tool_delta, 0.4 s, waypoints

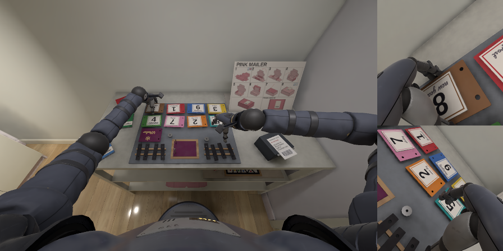R 151 497 354, -1 100 1, -35 -1 94, 96, tips 15 -8 124, 23 102 125, 6 103 125, -10 40 67, -21 39 59. L -231 590 613, 0 100 1, 1 1 -100, 89, tips 15 5 124, 24 -99 126, 6 -98 125, -10 -40 66, -21 -39 59. Base. Head 0 52. Camera 616, 0 79 61, 100 0 0

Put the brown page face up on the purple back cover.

R500500500500501501501t500501500i500499500m500502500r500501500l500500500 L500500500499500501483t500490502i500504501m500505500r500500495l500500497 B500500500 E500499
